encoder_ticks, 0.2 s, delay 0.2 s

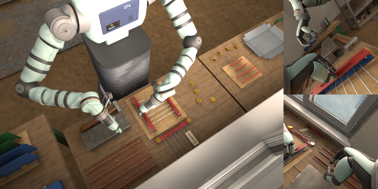R joints 19 59 -29 124 56 -73 78, 440 -229 129, 0 25 -97, 100 2 0, 4, tips 15 27 90, 15 52 92, 6 36 62. L joints 53 22 -63 84 86 -54 -12, 416 -79 53, -6 -12 -99, -10 99 -11, 1, tips 11 -31 104, 17 -44 105, 4 -45 105. Torso joints 251. Base. Camera 709 -263 1001, -37 22 -90, 52 85 0
2269,2721,1724,3459,2689,1221,2930,4,15,27,90,15,52,92,6,36,62,2649,2299,1329,3002,3031,1428,1909,1,11,-31,104,17,-44,105,4,-45,105,251,0,0,2048

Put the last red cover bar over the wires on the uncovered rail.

2269,2721,1724,3459,2689,1221,2930,4,15,27,90,15,52,92,6,36,62,2645,2295,1328,2995,3030,1432,1901,0,15,-50,97,16,-33,100,4,-38,101,251,0,0,2048
